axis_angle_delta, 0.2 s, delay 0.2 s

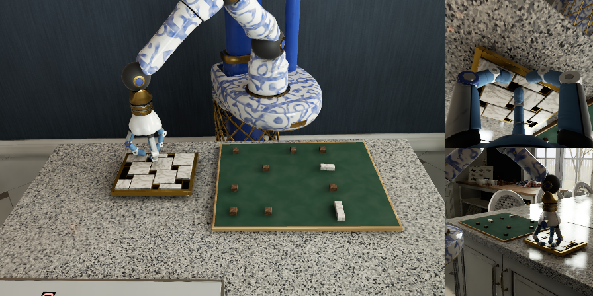R 246 -463 26, 1 0 -100, 40 92 0, 27, tips 0 -22 132, 19 11 132, -19 11 133. Base. Camera 1227 -547 694, -79 25 -56, 33 94 -5

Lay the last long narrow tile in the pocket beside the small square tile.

position: 0.4 0.4 1.6; rotation: 0.02 0.01 -1.00 1.0; gripper: 2.7; thumb: 0.0 0.1 -0.1; index: 0.0 0.0 0.0; middle: 0.0 0.0 0.0
base: 0.0 0.0 0.0
